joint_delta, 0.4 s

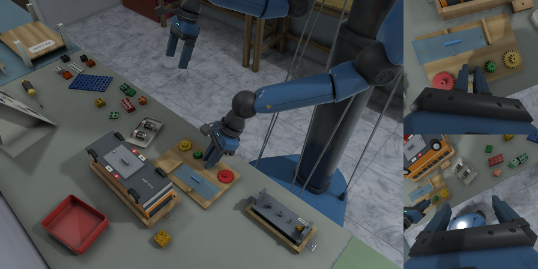R joints 31 -16 126 15 -88 161, 386 -333 1019, 43 4 -90, -15 -98 -12, 94. L joints -39 6 67 -14 -47 -152, 469 -52 832, 46 -15 -88, -31 -95 0, 16. Torso joints 845. Base. Camera 803 420 1568, -38 -57 -73, -81 59 -4

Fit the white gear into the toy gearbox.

R500499501500500500500 L508475579512449481484 B500500500
